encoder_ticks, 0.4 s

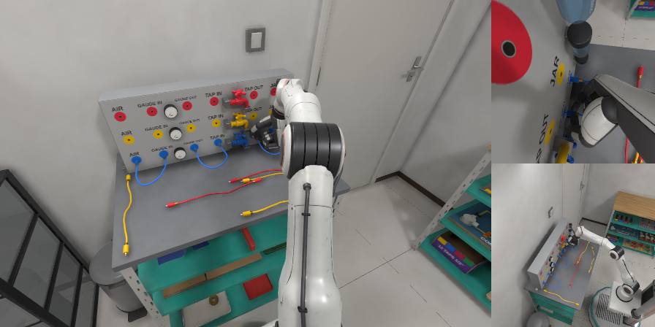R joints 28 38 65 -3 72 61, 784 -251 49, 53 61 -59, -8 -66 -75, 0, tips 20 54 155, 26 80 158, 9 64 89, -14 62 79, -32 60 72. Torso joints 357. Base. Head -23 38. Camera 20 120 586, 72 -31 -62, -40 -92 0
2367,2481,2783,2014,2865,2746,0,20,54,155,26,80,158,9,64,89,-14,62,79,-32,60,72,357,0,0,2048,1781,2486

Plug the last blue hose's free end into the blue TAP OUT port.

2345,2528,2686,1930,2964,2812,0,28,80,139,32,51,139,9,64,89,-15,62,79,-31,60,72,358,0,0,2048,1781,2486
